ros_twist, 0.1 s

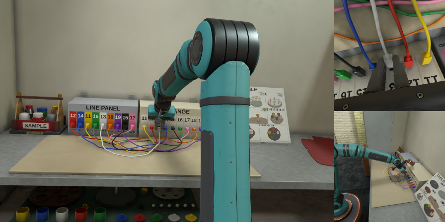R 851 -50 65, 57 -9 -82, 17 99 0, 14. Camera -344 260 381, 94 -27 -19, -26 -96 6

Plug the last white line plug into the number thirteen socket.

twist: {linear: {x: 0.023, y: 0.008, z: -0.001}, angular: {x: 0.00, y: 0.00, z: 0.00}}
gripper: {position: 0.000}
